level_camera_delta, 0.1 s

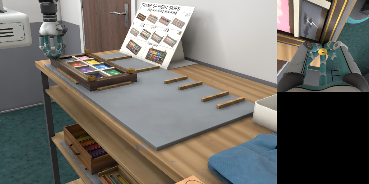R -386 308 1296, 0 100 0, -100 0 6, 19, tips 0 -18 147, 18 -6 146, 11 14 146, -10 14 146, -18 -5 146. Base. Camera 369, 0 36 93, 100 0 0

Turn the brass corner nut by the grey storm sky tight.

R500499500500523500485t500519489i477509484m482482484r514479484l527503483
